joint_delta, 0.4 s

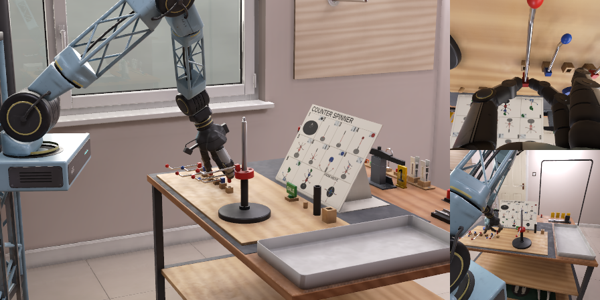R joints 0 46 47 122 -100 35 10, 596 378 84, 39 16 -91, -38 92 0, 8, tips 0 -16 175, 30 104 173, 0 15 177, -30 106 171. Torso joints 479. Base. Camera 564 -1870 702, 1 97 -24, 100 -1 -1

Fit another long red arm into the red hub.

R496483502503535530556492t500518492i500505496m500473487r500493504
